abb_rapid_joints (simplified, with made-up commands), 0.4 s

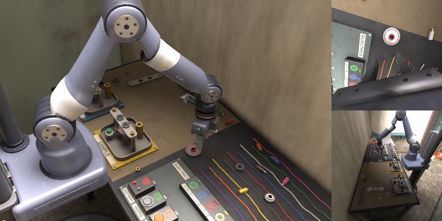R joints 21 41 91 0 48 36, 480 -157 105, 0 0 -100, 84 54 0, 45. Torso joints 585. Base. Camera -48 -752 939, 40 63 -67, 85 -53 1
MoveAbsJ [20.6,41.1,90.7,0.4,48.1,36.3], v10, fine, tool0;
g_MoveTo 45.3;
Set_torso [585.3];
Set_base [0.0,0.0,0.0];

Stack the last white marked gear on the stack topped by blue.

MoveAbsJ [29.0,51.1,74.2,0.0,54.3,28.7], v300, fine, tool0;
Set_base [-0.1,-0.1,0.0];
